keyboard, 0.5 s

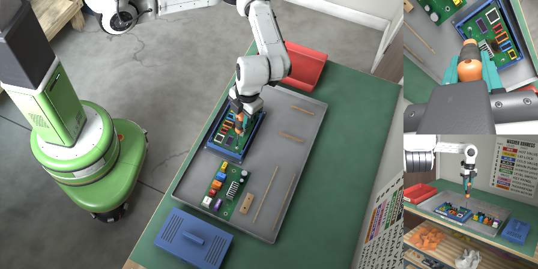R 119 979 632, -2 100 -2, -65 0 76, 31. Base. Camera 1187, -1 86 51, 100 1 0

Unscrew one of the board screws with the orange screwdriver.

> d1 r1 s5 e60 x31
